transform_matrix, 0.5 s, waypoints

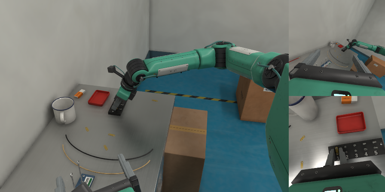R 608 -514 29, 46 -7 -88, -18 -98 -1, 16. L 567 80 329, 36 -91 -19, -91 -39 12, 110. Camera 457 423 759, 2 -81 -59, -100 -3 0
right matrix: 0.869 -0.179 0.462 0.608 -0.164 -0.984 -0.073 -0.514 0.468 -0.012 -0.884 0.029; gripper: 0.016
left matrix: 0.183 -0.914 0.362 0.567 -0.129 -0.387 -0.913 0.080 0.974 0.121 -0.189 0.329; gripper: 0.110

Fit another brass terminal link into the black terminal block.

right matrix: 0.865 -0.204 0.459 0.609 -0.187 -0.979 -0.084 -0.479 0.466 -0.013 -0.885 0.066; gripper: 0.028
left matrix: 0.183 -0.914 0.362 0.567 -0.129 -0.387 -0.913 0.080 0.975 0.120 -0.188 0.329
